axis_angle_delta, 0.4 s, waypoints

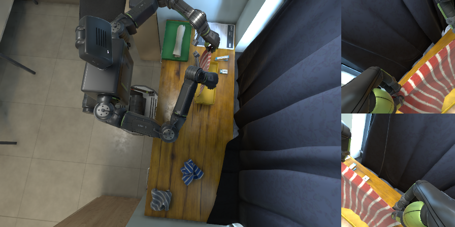R 543 25 1018, -2 14 -99, 99 11 -1, 0, tips 14 42 125, 19 52 126, 3 49 125, -13 47 122, -28 49 109. L 550 220 1011, 1 3 -100, -98 21 0, 0, tips 16 -46 122, 22 -56 126, 4 -53 124, -13 -49 122, -27 -51 110. Base. Camera 367 -360 1922, -2 20 -98, 100 8 0

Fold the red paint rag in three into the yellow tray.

right position: 0.0 0.0 -0.1; thumb: 0.3 2.4 -1.0; index: 0.0 -1.5 -0.6; middle: 0.1 -0.6 -0.3; ring: 0.0 0.1 0.0; little: 0.0 0.0 0.0
left position: 0.1 0.0 -0.1; thumb: 0.1 -1.3 -0.6; index: -0.2 1.1 -0.5; middle: 0.0 0.3 -0.2; ring: 0.0 -0.1 0.0; little: 0.0 0.0 0.0
base: 0.0 0.0 0.0
